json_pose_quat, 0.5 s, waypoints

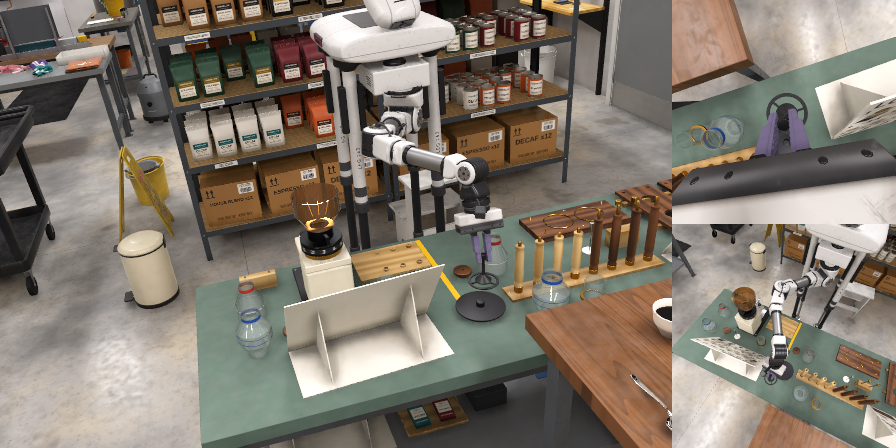R 950 -43 263, 33 -2 -94, -8 -100 0, 14. Base. Camera 2148 -609 1117, -87 14 -48, 23 97 -12
{"arm": {"position": [0.950, -0.043, 0.263], "rotation": [0.005, 0.985, -0.040, 0.170], "gripper": 0.014}, "base": [0.000, 0.000, 0.000]}

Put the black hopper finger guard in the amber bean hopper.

{"arm": {"position": [0.905, -0.091, 0.387], "rotation": [0.015, 0.982, -0.091, 0.167], "gripper": 0.000}}
